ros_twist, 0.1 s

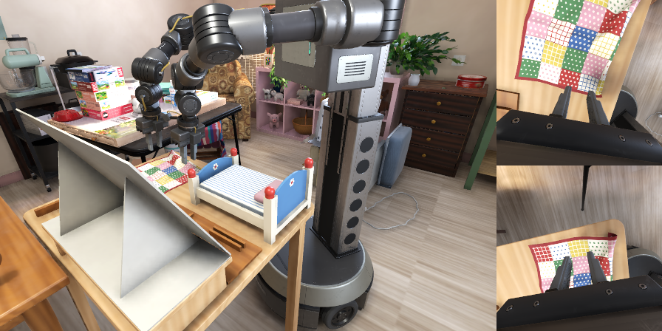R 621 -222 78, 7 -12 -99, -85 -52 0, 30. L 516 -50 77, 9 -15 -99, -86 -52 0, 30. Base. Camera 610 848 491, -29 -84 -46, -94 34 -3

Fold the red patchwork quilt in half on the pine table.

right_twist: {linear: {x: 0.046, y: 0.036, z: 0.011}, angular: {x: 0.00, y: 0.00, z: 0.00}}
right_gripper: {position: 0.030}
left_twist: {linear: {x: 0.060, y: 0.020, z: 0.006}, angular: {x: 0.00, y: 0.00, z: 0.00}}
left_gripper: {position: 0.030}
cmd_vel: {linear: {x: 0.000, y: 0.000}, angular: {z: 0.00}}
